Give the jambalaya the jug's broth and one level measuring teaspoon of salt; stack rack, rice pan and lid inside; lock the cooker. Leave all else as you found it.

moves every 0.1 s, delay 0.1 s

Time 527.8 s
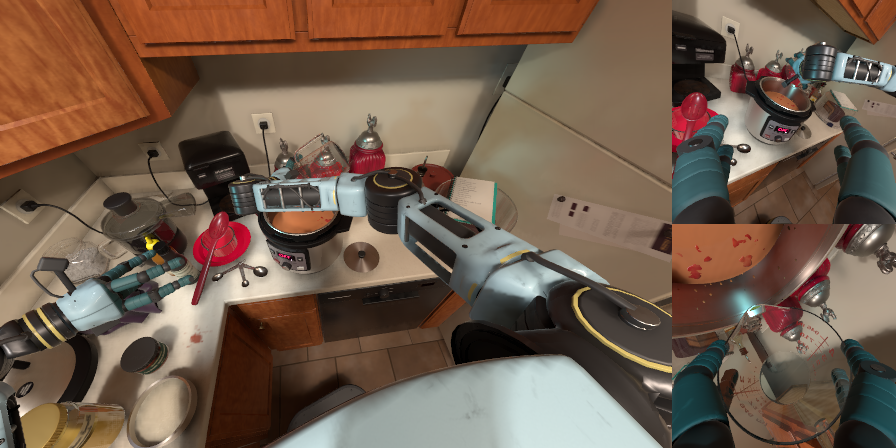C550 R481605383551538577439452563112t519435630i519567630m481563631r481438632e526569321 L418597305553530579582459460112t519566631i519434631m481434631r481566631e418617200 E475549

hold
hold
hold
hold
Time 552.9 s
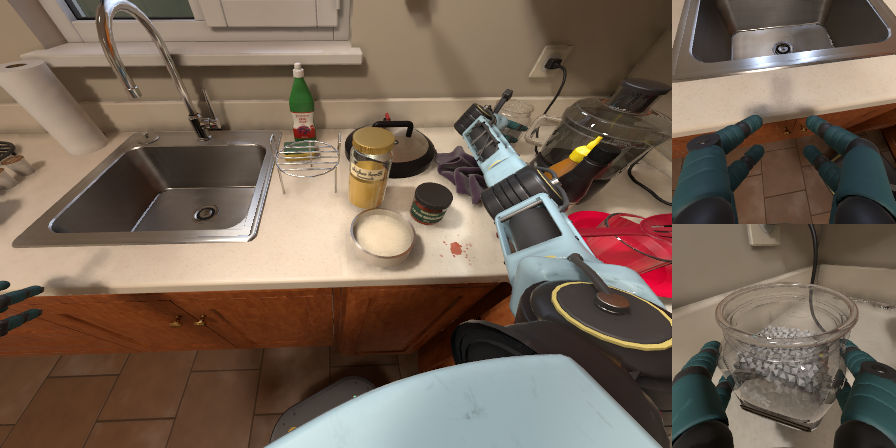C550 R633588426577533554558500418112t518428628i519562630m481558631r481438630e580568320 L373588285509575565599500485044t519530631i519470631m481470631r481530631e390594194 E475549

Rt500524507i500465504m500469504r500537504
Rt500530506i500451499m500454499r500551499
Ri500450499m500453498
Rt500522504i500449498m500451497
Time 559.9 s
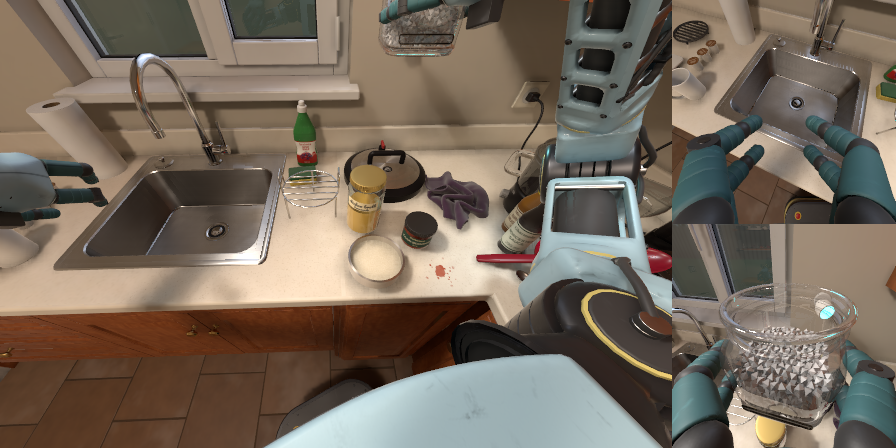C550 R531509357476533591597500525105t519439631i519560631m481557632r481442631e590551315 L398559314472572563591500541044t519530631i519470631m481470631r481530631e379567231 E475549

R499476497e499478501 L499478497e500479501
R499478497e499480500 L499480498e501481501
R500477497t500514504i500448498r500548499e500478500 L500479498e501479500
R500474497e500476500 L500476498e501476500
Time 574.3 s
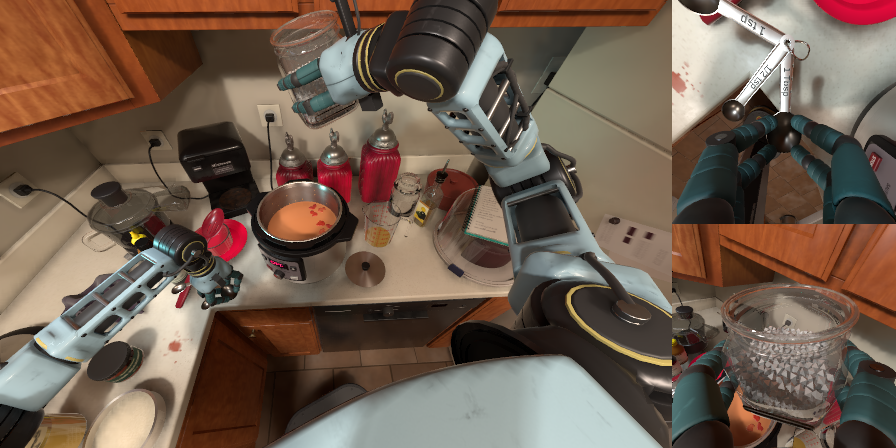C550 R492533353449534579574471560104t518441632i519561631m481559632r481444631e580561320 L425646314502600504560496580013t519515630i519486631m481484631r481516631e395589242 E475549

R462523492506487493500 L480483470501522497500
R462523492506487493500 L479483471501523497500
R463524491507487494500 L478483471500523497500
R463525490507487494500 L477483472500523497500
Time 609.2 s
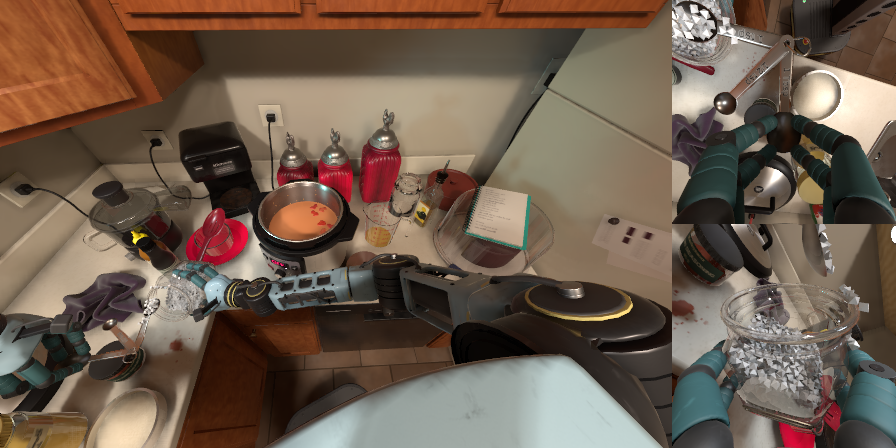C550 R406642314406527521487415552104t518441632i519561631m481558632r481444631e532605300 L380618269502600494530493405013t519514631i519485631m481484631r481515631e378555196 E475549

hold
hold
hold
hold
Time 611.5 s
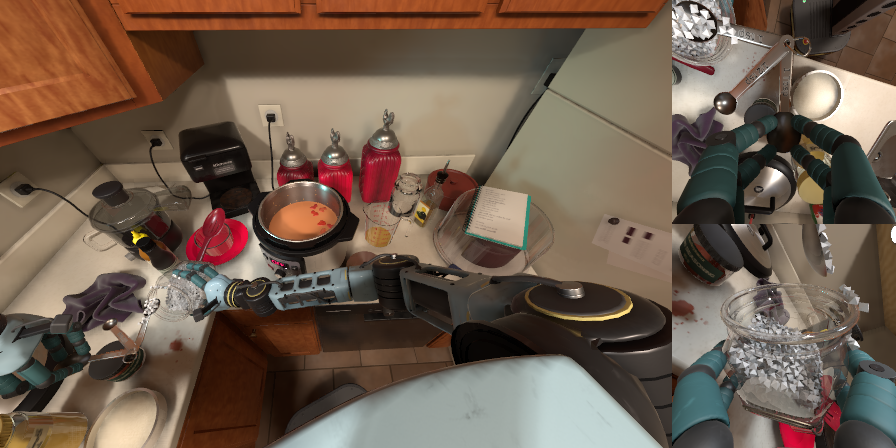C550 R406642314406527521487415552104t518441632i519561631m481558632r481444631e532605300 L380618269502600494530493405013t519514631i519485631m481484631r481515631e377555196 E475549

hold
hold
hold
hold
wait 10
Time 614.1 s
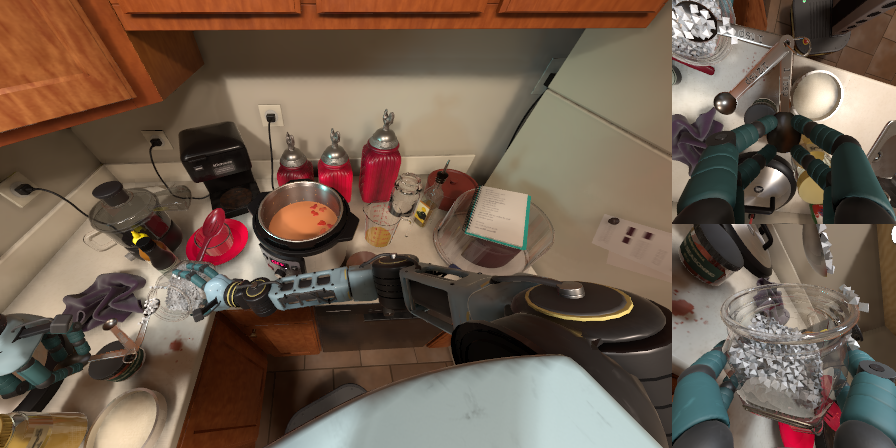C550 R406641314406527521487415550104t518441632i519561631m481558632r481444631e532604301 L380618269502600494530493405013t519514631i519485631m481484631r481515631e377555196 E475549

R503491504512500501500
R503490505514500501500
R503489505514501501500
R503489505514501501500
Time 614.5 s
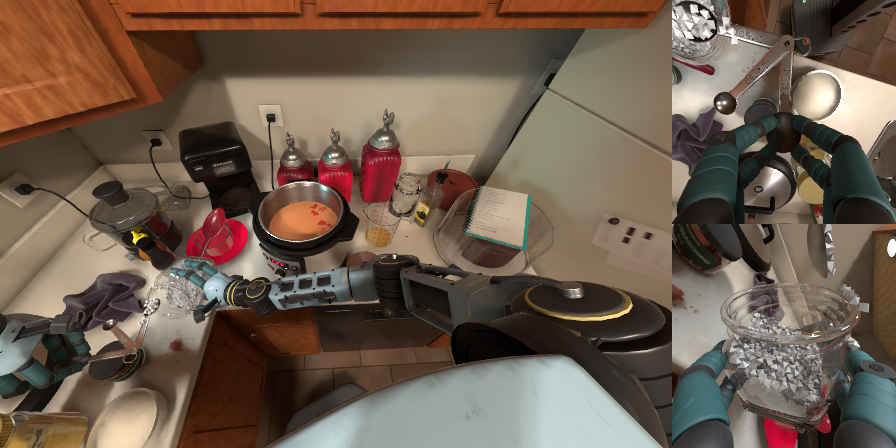C550 R407639316406524525487408537104t518441632i519561631m481558632r481443631e532605300 L380618269502600494530493405013t519514631i519485631m481484631r481515631e377555196 E475549

R503490505514500500500
R503492504512500500500
R503493503508500501500
hold
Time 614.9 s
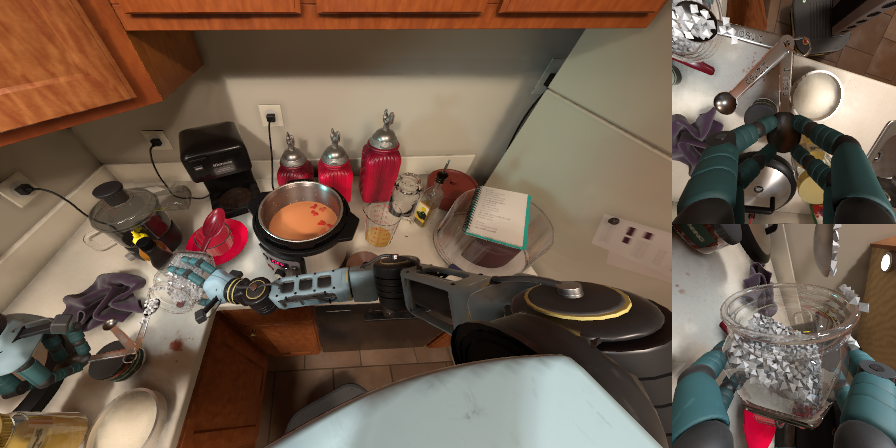C550 R407637318406521529486404524104t518441632i519561631m481558632r481443631e533605300 L380618269502600494530493405013t519514631i519485631m481484631r481515631e378555196 E475549

R502495500502500501500
R502496499
hold
hold
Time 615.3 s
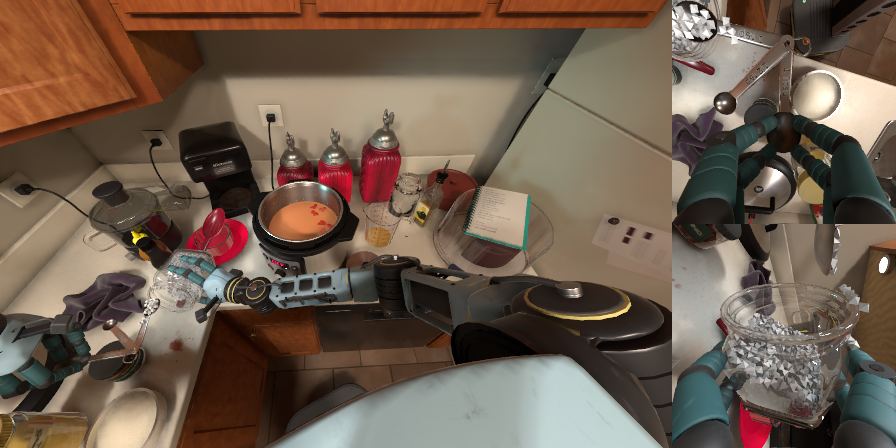C550 R407637318406520529486404523104t518441632i519561631m481558632r481443631e533605300 L380618269502600494530493405013t519514631i519485631m481484631r481515631e377555196 E475549

hold
hold
hold
hold
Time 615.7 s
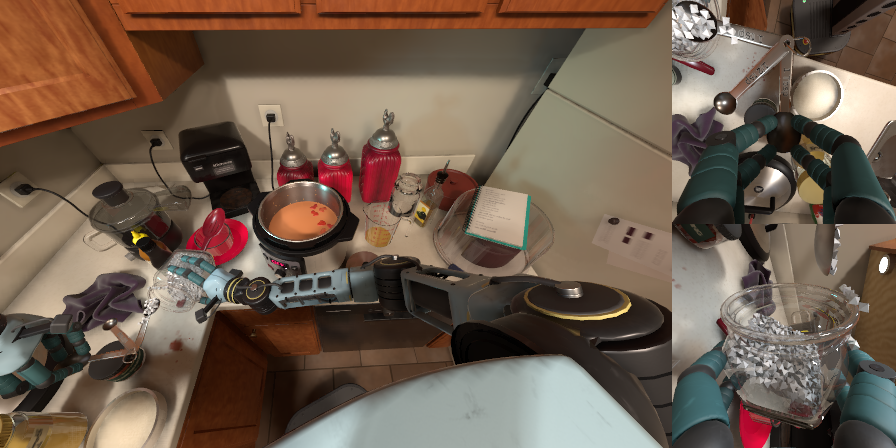C550 R407637318406520529486404523104t518441632i519561631m481558632r481443631e533605300 L380618269502600494530493405013t519514631i519485631m481484631r481515631e377555196 E475549

hold
hold
hold
R502498499500500501500 L502497500499501500500
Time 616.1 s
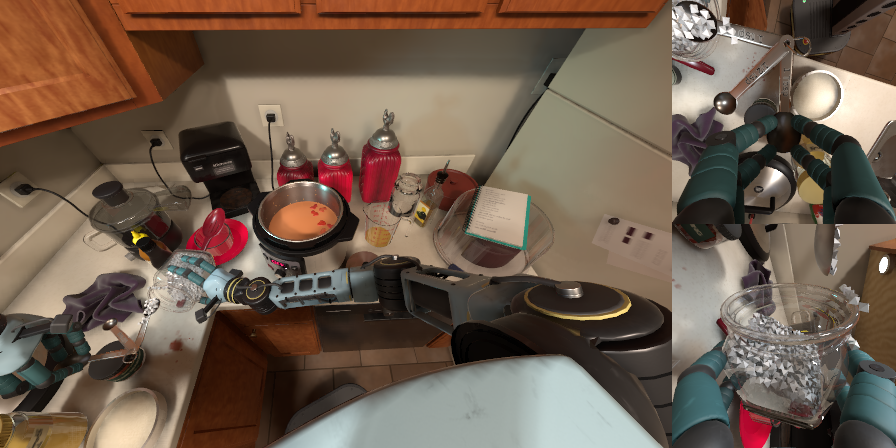C550 R407637318406520529486404523104t518441632i519561631m481558632r481443631e533605300 L380618269502600494530493405013t519514631i519485631m481484631r481515631e377555196 E475549

R502499499499500501500 L502495501498502499500
R501501498497500501500 L501492504496503498500
R501503498495500501500 L501489507494504497500
R500505498493500500500 L503486510493505497500
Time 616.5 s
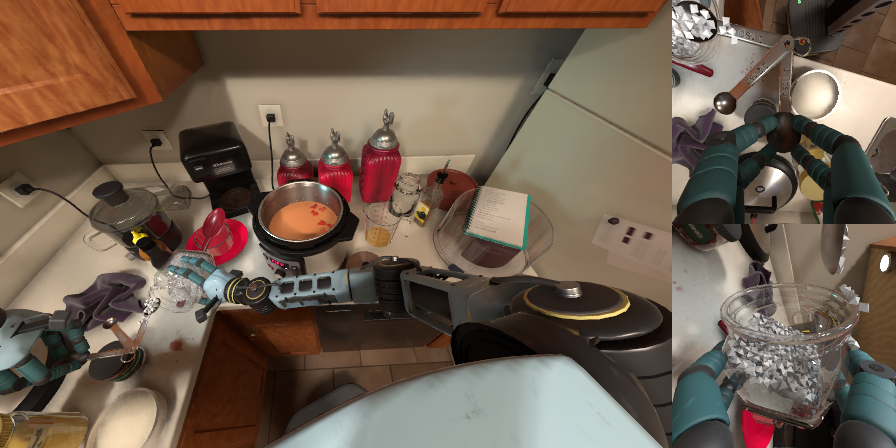C550 R406638318406521528487405527104t518441632i519561631m481558632r481443631e532606299 L379616271504599489526488404013t519514631i519485631m481484631r481515631e377554200 E475549

R501505498493500500500 L504484511492504497500
R501503497493500501500 L505482512492503498500
R502502497493500501500 L505482512492502498500
R502501497494500501500 L506483513492501498500
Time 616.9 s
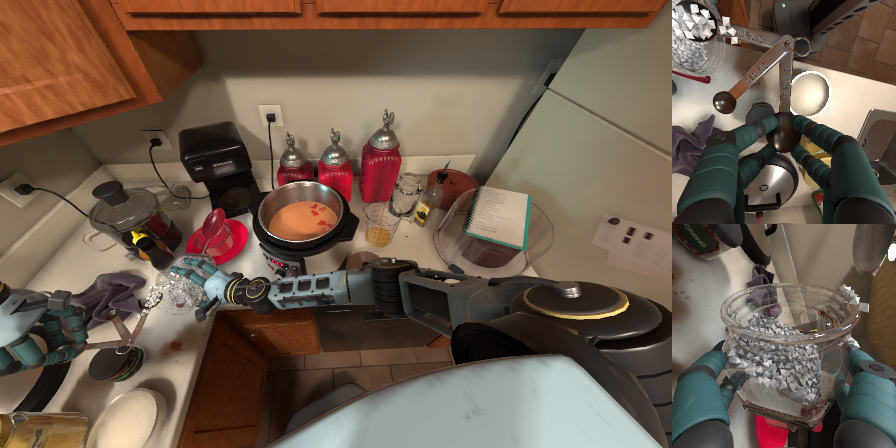C550 R406641317406524526487408536104t518441632i519561631m481558632r481443631e531606298 L380610275507598479522478405013t519514631i519485631m481484631r481515631e376553209 E475549

R502500497494500501500 L506485513492500498500
R502499497496500501500 L506491513
L505497513497500499500
R502497499499500500500 L503500509498500500500
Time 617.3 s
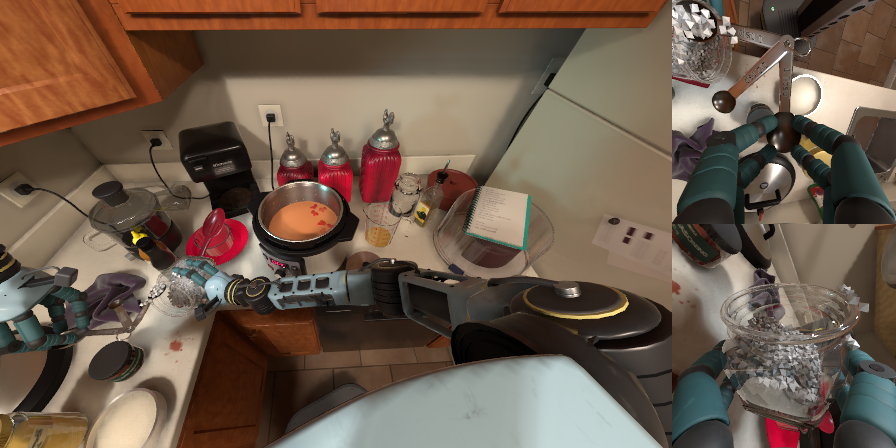C550 R406642317406525524487410542104t518441632i519561631m481558632r481443631e531606298 L381607280509595472521470407013t519514631i519485631m481484631r481515631e377553218 E475549

L502501505
L502500502
R503496498501500501500
hold
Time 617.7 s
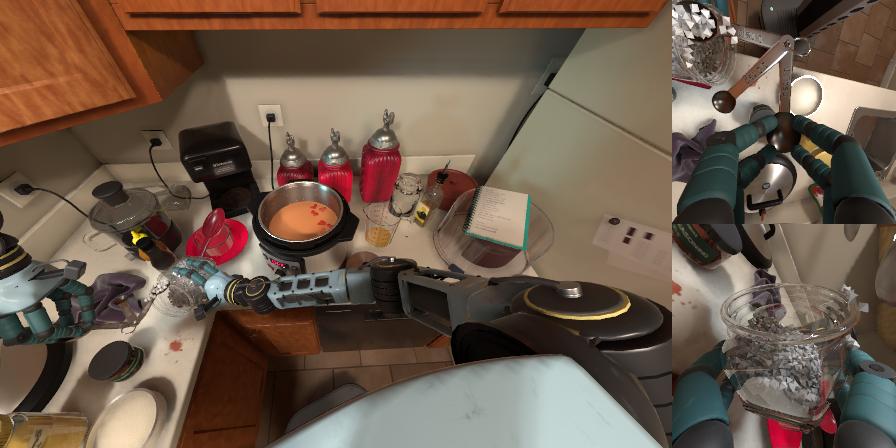C550 R406642317406526524486411543104t518441632i519561631m481558632r481443631e531605299 L381608281509595470521469407013t519514631i519485631m481484631r481515631e377553221 E475549

hold
hold
R502497499
hold
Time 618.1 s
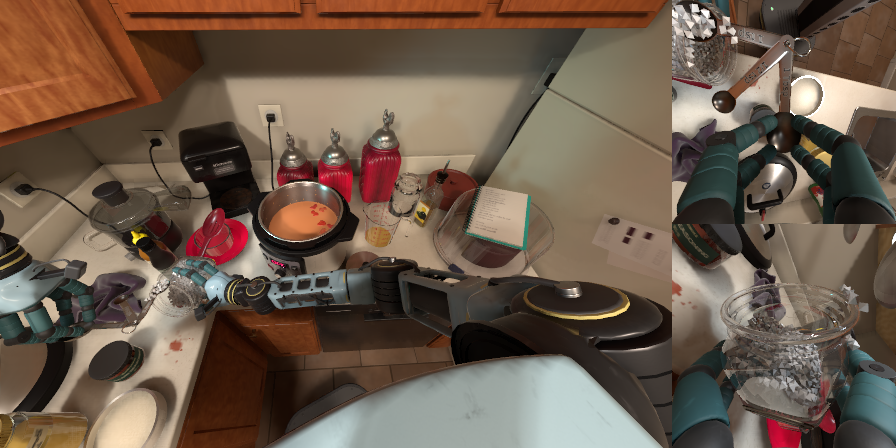C550 R406642317406526524486410542104t518441632i519561631m481558632r481443631e531606299 L381608282509595471521469407013t519514631i519485631m481484631r481515631e377553221 E475549

hold
hold
hold
hold
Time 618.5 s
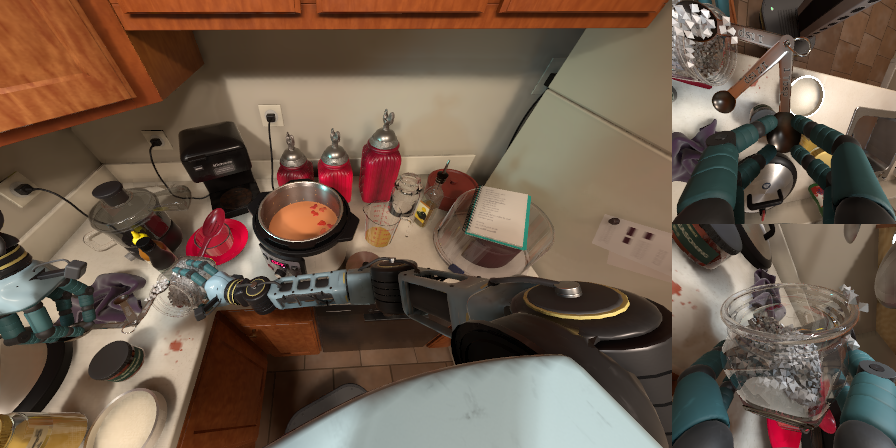C550 R406642317406526524486410542104t518441632i519561631m481558632r481443631e531606298 L381608282509595471521469407013t519514631i519485631m481484631r481515631e377553221 E475549

hold
hold
hold
L503499497501499500500
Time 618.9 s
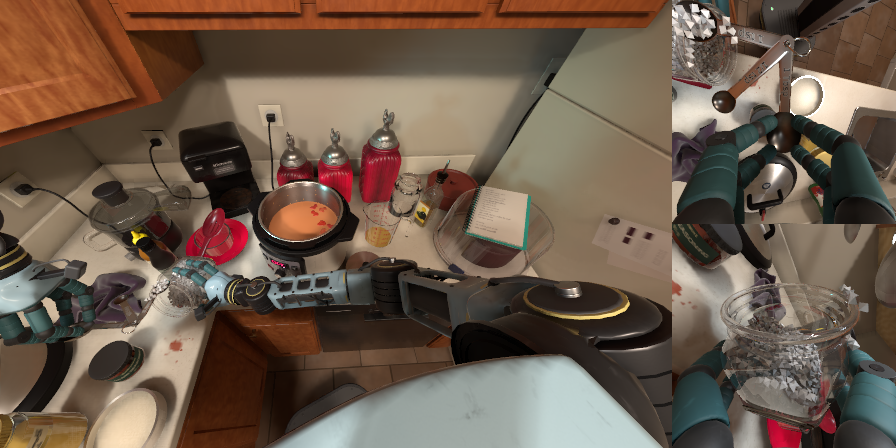C550 R406642317406526524486410542104t518441632i519561631m481558632r481443631e531606298 L381608282509595471521469407013t519514631i519485631m481484631r481515631e377553221 E475549

L505499496501497500500
L507500493500495500500
L508501491500493500500
L507504491
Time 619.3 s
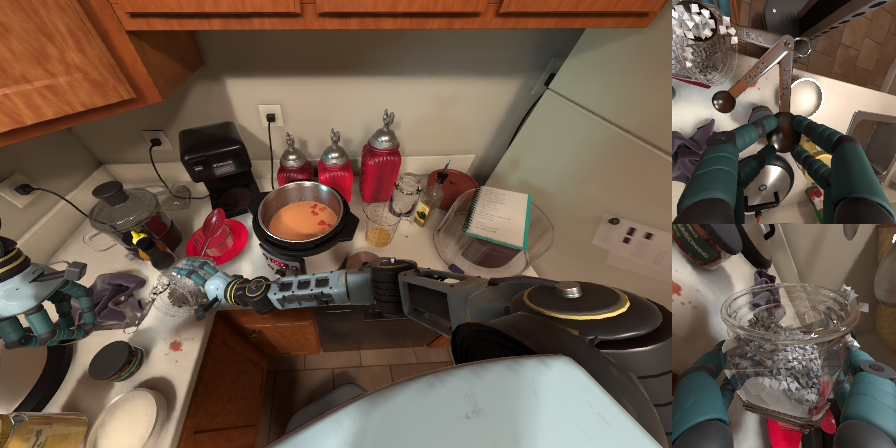C550 R406642317406526524486410542104t518441632i519561631m481558632r481443631e531606298 L383608280510595471526470408013t519514631i519485631m481484631r481515631e377553219 E475549

L504506492
L503508493500499500500
L502509494
L502507495
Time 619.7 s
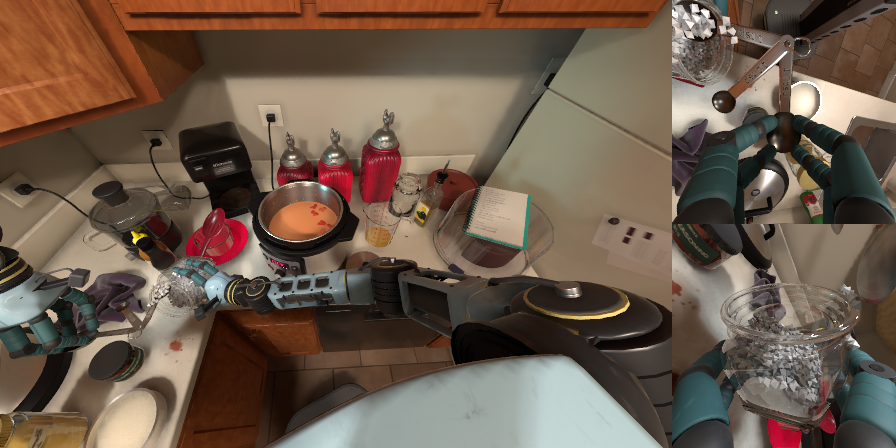C550 R406642317406526524486410542104t518441632i519561631m481558632r481443631e531606298 L383611278511595472528470409013t519514631i519485631m481484631r481515631e376554216 E475549

hold
L503497499
L503492502
L501488503
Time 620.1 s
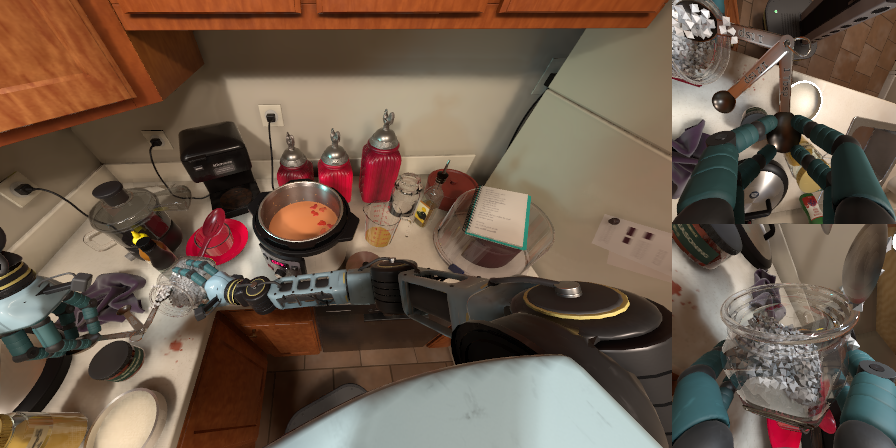C550 R406642317406526524486410542104t518441632i519561631m481558632r481443631e531606298 L383611278511595472528470409013t519514631i519485631m481484631r481515631e376554216 E475549

L499488504
L495490503
L493493502
L493498499
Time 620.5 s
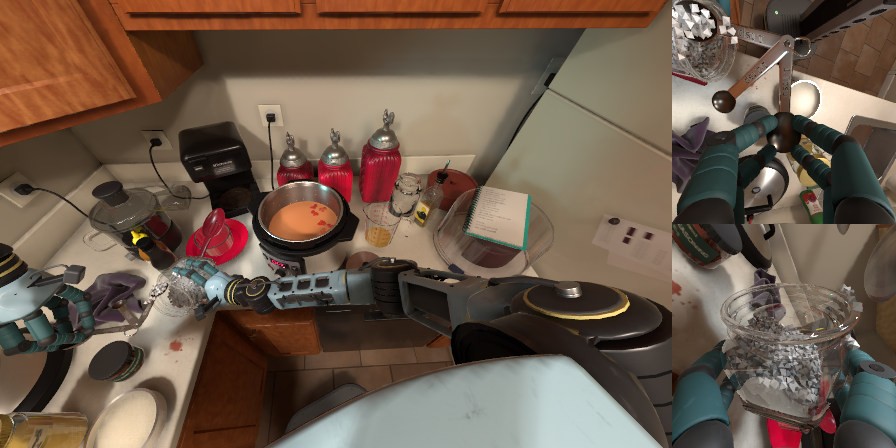C550 R406642317406526524486410542104t518441632i519561631m481558632r481443631e531606298 L381608279511595472528470409013t519514631i519485631m481484631r481515631e377553218 E475549

L495503496
L498507494
L500509494
L502509494
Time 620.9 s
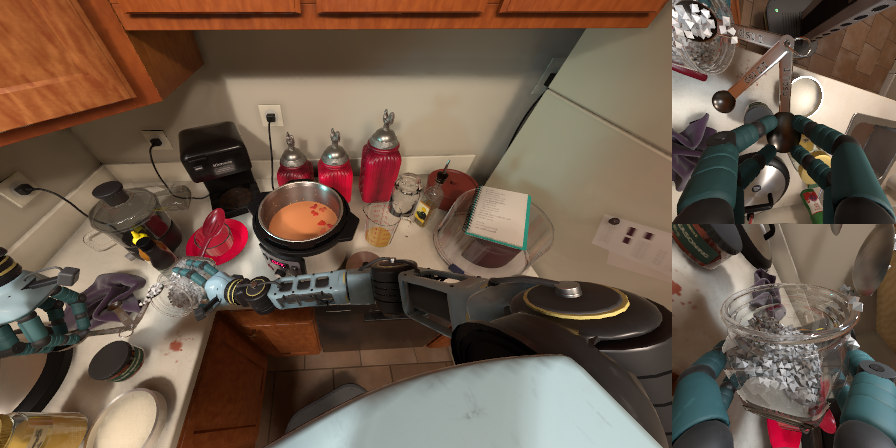C550 R406642317406526524486410542104t518441632i519561631m481558632r481443631e531606298 L379611278511595472528470409013t519514631i519485631m481484631r481515631e376554217 E475549

L502507495
L502501497
L502494501
L502489503
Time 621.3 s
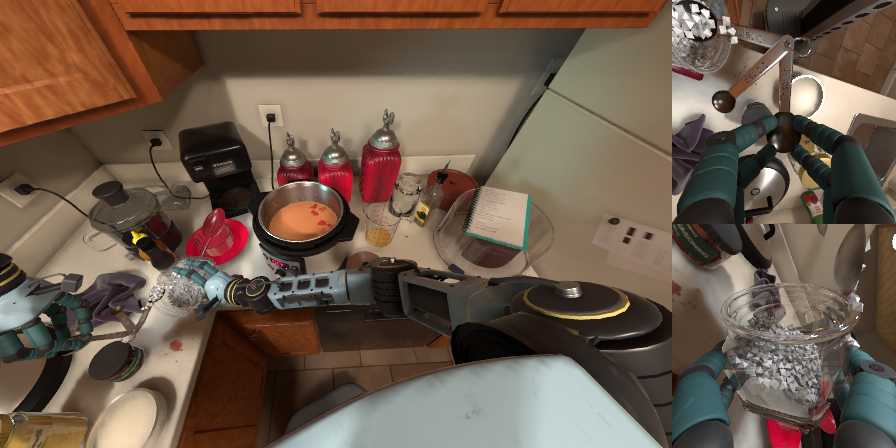C550 R406642317406526524486410542104t518441632i519561631m481558632r481443631e531606298 L379612277511595472528470409013t519514631i519485631m481484631r481515631e376554216 E475549

L501487504
L498488503
L494491502
L493496500
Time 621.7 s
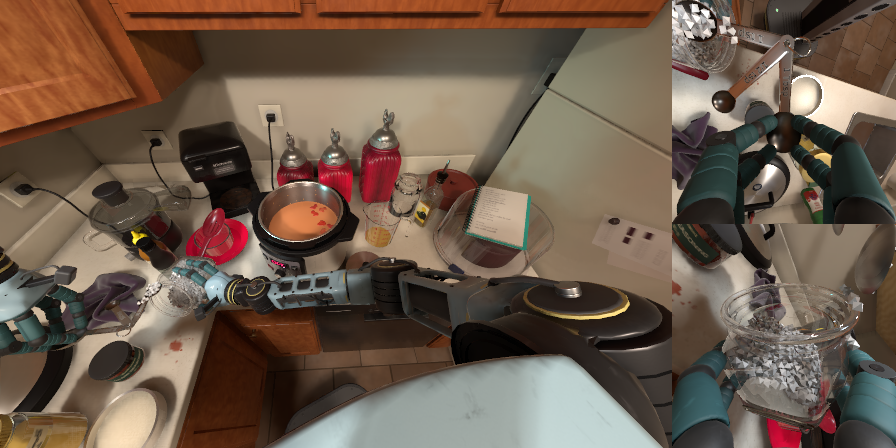C550 R406642317406526524487410542104t518441632i519561631m481558632r481443631e531606298 L378608279511595472528470409013t519514631i519485631m481484631r481515631e377553217 E475549

L493501498
L496505496
L499508494
L502510493
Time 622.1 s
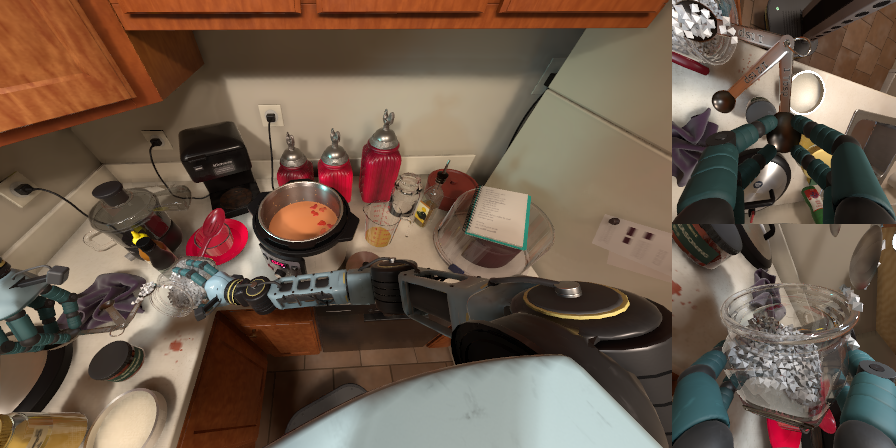C550 R406642317406526524486410542104t518441632i519561631m481558632r481443631e531606298 L375610278511595472528470409013t519514631i519485631m481484631r481515631e377554217 E475549

L503510493
L503509493
L503507493
L504504493
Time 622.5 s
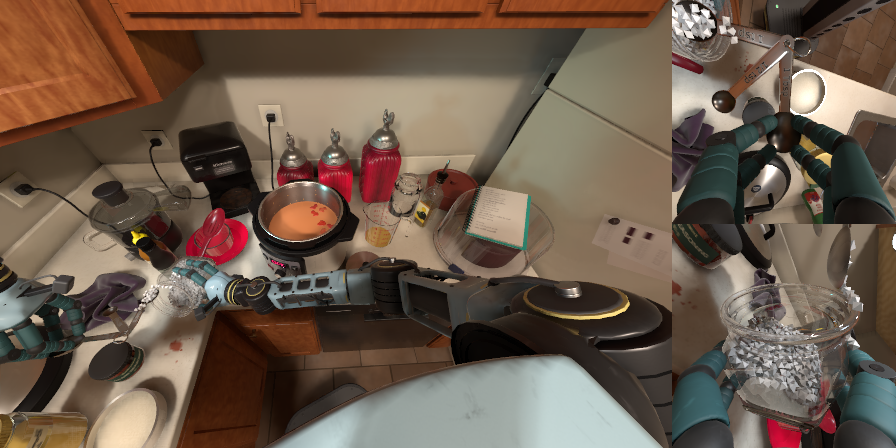C550 R406642317406526524486410542104t518441632i519561631m481558632r481443631e531606298 L375613277511595472528470409013t519514631i519485631m481484631r481515631e376555216 E475549

L504502494
hold
hold
L503498498
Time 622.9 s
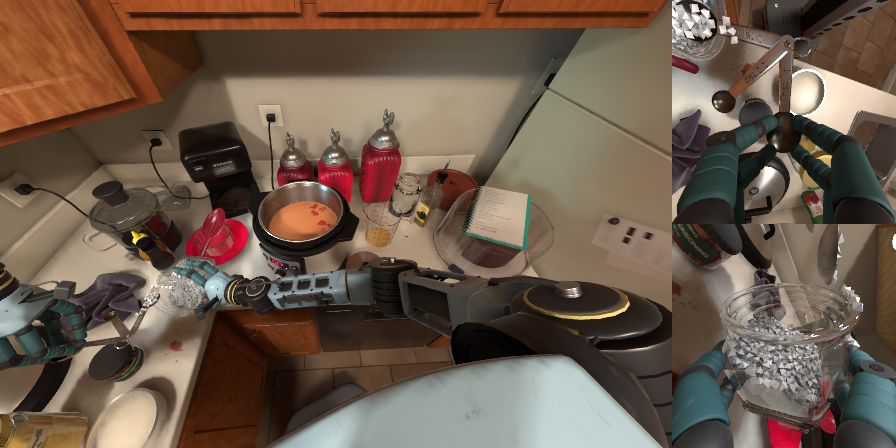C550 R406642317406526524486410542104t518441632i519561631m481558632r481443631e531606298 L376615275511595472528470409013t519514631i519485631m481484631r481515631e376555214 E475549

hold
hold
hold
hold
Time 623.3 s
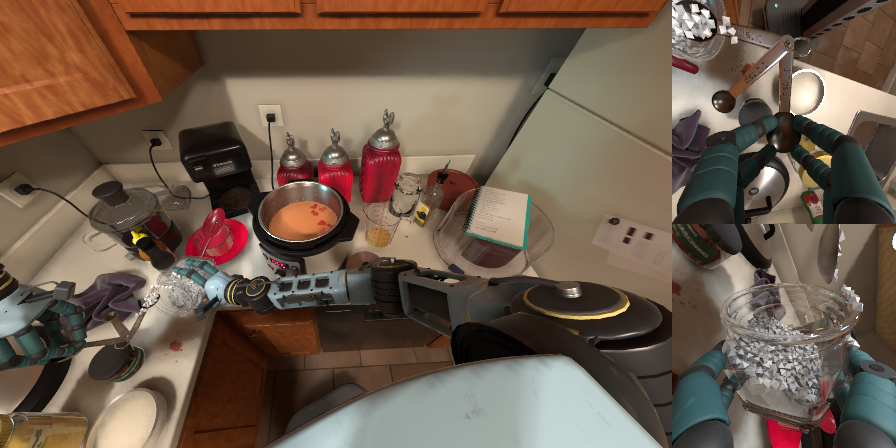C550 R406642317406526524486410542104t518441632i519561631m481558632r481443631e531606298 L376615275511595472528470409013t519514631i519485631m481484631r481515631e376555214 E475549

hold
hold
hold
hold
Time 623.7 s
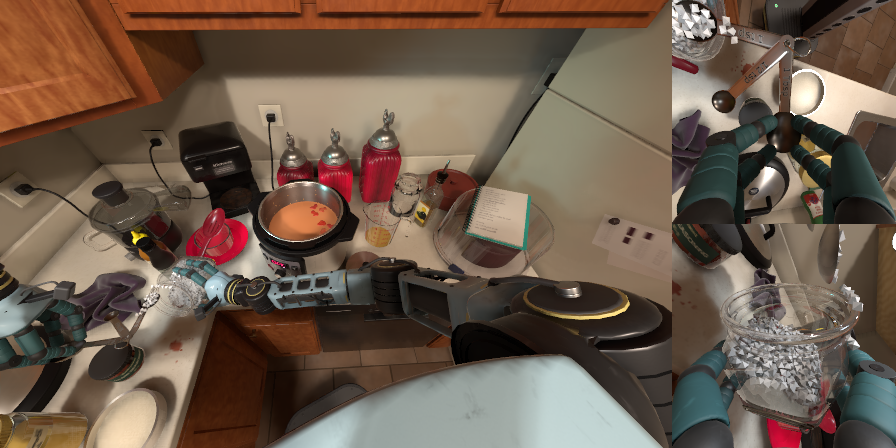C550 R406642317406526524486410542104t518441632i519561631m481558632r481443631e531606298 L376615275511595472528470409013t519514631i519485631m481484631r481515631e376555214 E475549

hold
hold
hold
hold
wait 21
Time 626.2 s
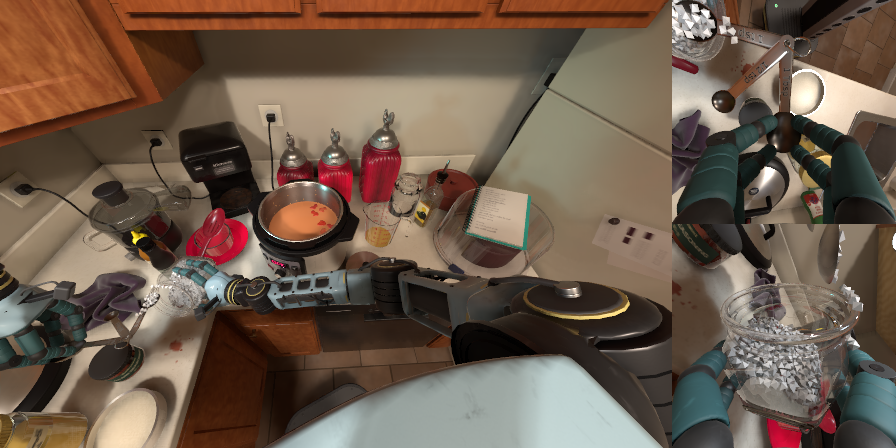C550 R406642317406526524486410542104t518441632i519561631m481558632r481443631e531606298 L376615275511595472528470409013t519514631i519485631m481484631r481515631e376555214 E475549

hold
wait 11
L502497500
L502495502501502500500
L502491504501504500500
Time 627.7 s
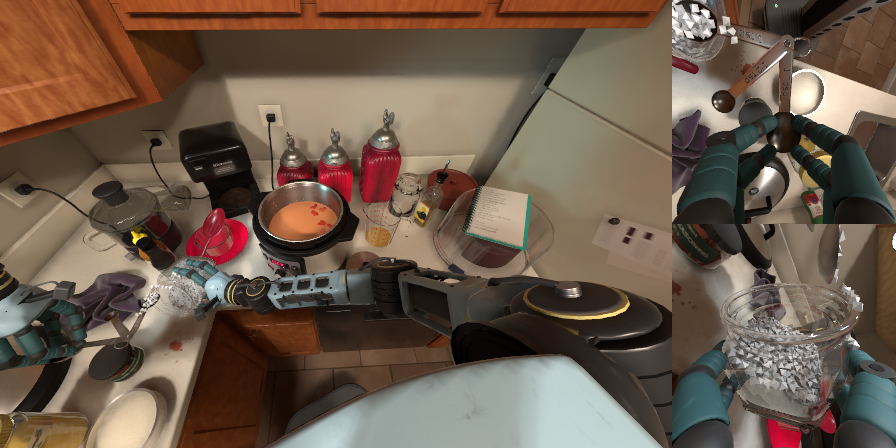C550 R406642317406526524486410542104t518441632i519561631m481558632r481443631e531606298 L376614275511595472528470409013t519514631i519485631m481484631r481515631e376555214 E475549

L503487506501505500500
L505485508500504500500
L507485509
L507490509500501500500
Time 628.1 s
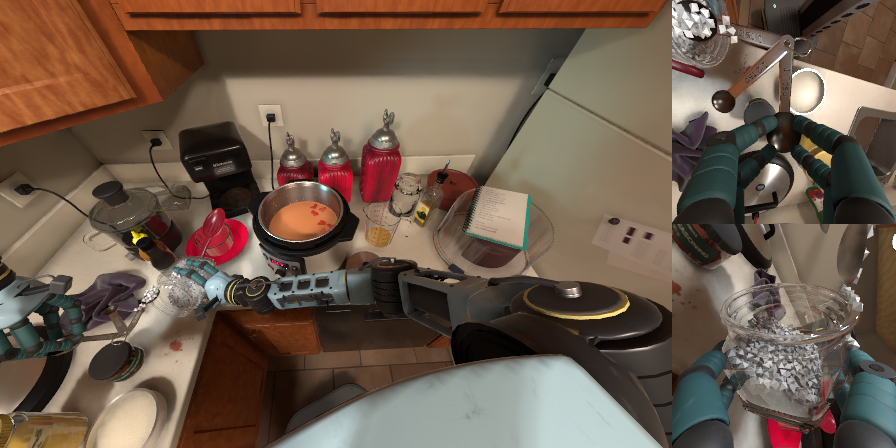C550 R406642317406526524486410542104t518441632i519561631m481558632r481443631e531606298 L376611277510595472524470407013t519514631i519485631m481484631r481515631e376554216 E475549

L506496508
L505502504
L503504500
L503504497
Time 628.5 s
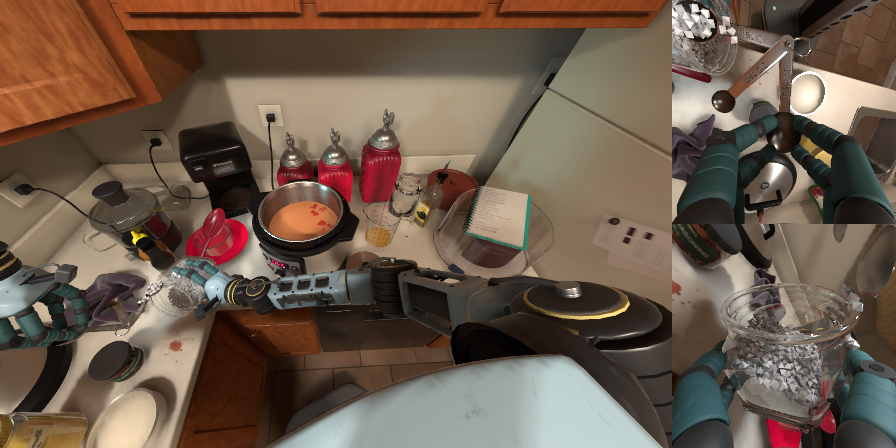C550 R406642317406526524486410542104t518441632i519561631m481558632r481443631e531606298 L378610281510595472523470407013t519514631i519485631m481484631r481515631e377554219 E475549

L502504496
L502503496
hold
hold
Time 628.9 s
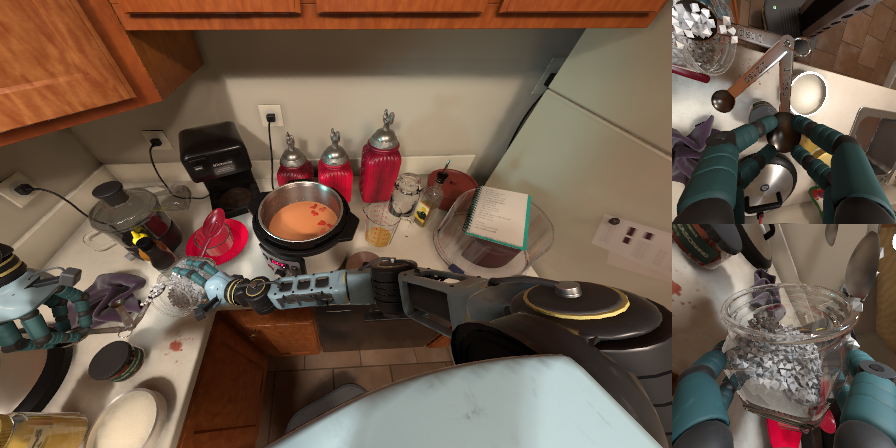C550 R406642317406526524486410542104t518441632i519561631m481558632r481443631e531606298 L378611280510595472523470407013t519514631i519485631m481484631r481515631e377555218 E475549

hold
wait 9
L502499498
L502500497
L502501496
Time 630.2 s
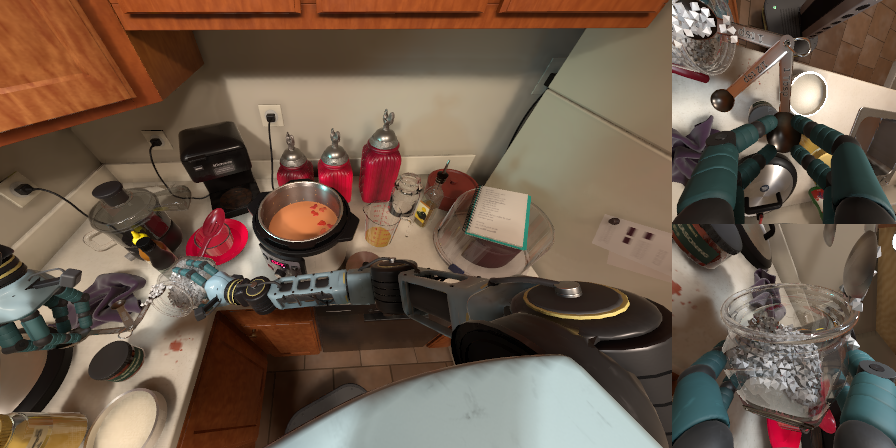C550 R406642317406526524486410542104t518441632i519561631m481558632r481443631e531606298 L378612280510595472523470407013t519514631i519485631m481484631r481515631e377555218 E475549

L502502496
L502503496
L502504496
L504502494
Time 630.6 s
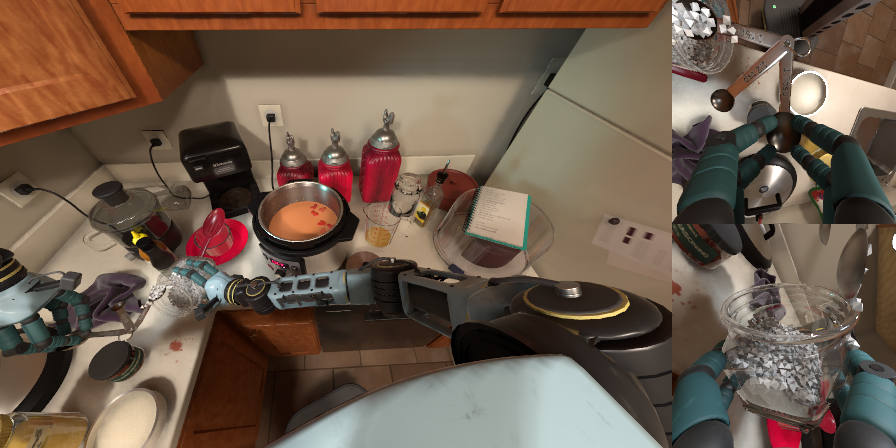C550 R406642317406526524486410542104t518441632i519561631m481558632r481443631e531606298 L377613279510595472523470407013t519514631i519485631m481484631r481515631e377555217 E475549

L505498493
L507494494
L508490495e499495498
Re498498503 L510488499e500494501
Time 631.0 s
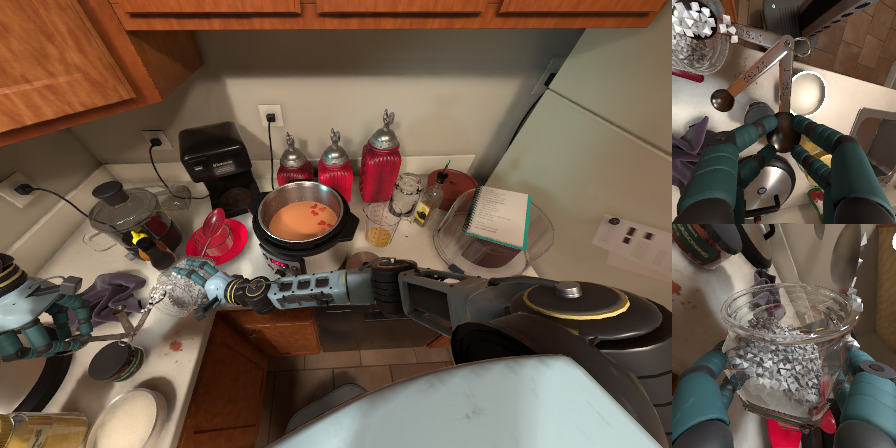C550 R406642317406526524486410542104t518441632i519561631m481558632r481443631e531606298 L379613277510595472523470407013t519514631i519485631m481484631r481515631e376555216 E475549

L510487502
L509490506
L507494508
L506498506
